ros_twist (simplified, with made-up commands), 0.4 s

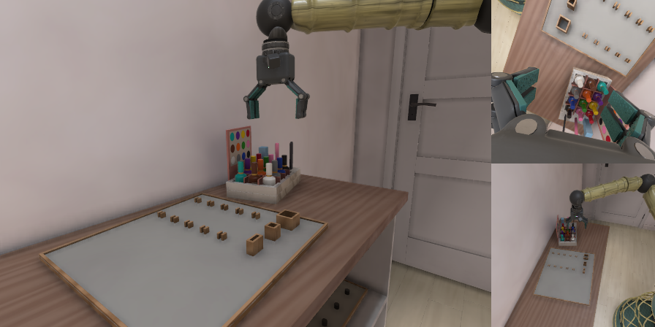R 662 -519 226, 0 -1 -100, 100 -1 0, 112. Camera 433 110 256, 44 -87 -21, -90 -44 -3

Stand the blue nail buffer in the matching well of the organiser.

twist: {linear: {x: 0.000, y: 0.004, z: -0.001}, angular: {x: 0.00, y: 0.00, z: 0.00}}
gripper: {position: 0.112}
